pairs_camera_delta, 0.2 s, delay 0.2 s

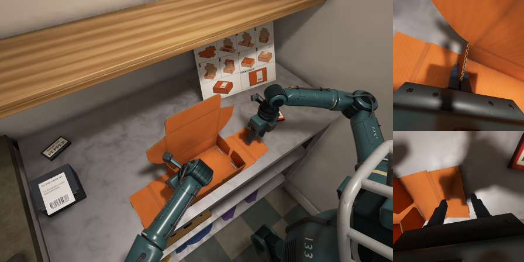R 235 23 902, -11 66 75, 81 -38 45, 56. L -76 165 799, -40 25 88, 70 -54 47, 3. Base. Camera 751, 4 -62 -79

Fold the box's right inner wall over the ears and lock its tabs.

R: position x=-11 y=+16 z=+9 | L: position x=+2 y=+7 z=+9 rotation rx=+0.1 ry=+0.0 rz=+0.3 grip=+1 | base forward=+0 left=+0 turn_left=+0.0
